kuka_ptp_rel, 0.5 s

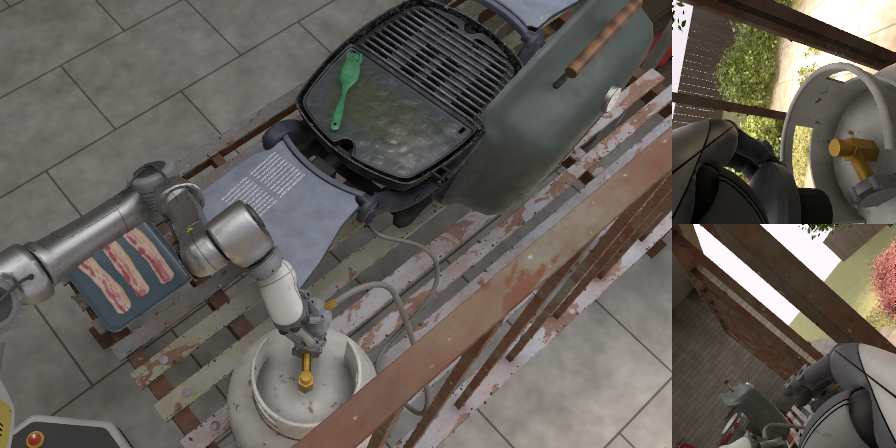R joints 52 50 -4 129 -108 58 -70, 483 -45 675, 0 100 -7, 100 0 0, 104, tips 9 -10 133, 25 112 135, 7 113 135, -11 113 131. L joints 50 62 -15 121 75 -81 -28, 652 279 514, 56 17 -81, -28 96 1, 44, tips 14 -20 133, 26 -81 134, 7 -80 134, -11 -47 60. Torso joints 670. Camera 659 -199 1747, 1 48 -88, 100 7 6

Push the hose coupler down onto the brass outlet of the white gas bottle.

L: PTP_REL {A1 0.44, A2 -5.12, A3 -5.78, A4 3.40, A5 -5.85, A6 1.37, A7 3.18}
L: GRIP(29.1)
L: SET_thumb({thumb_x -1.8, thumb_y 0.1, thumb_z -0.4})
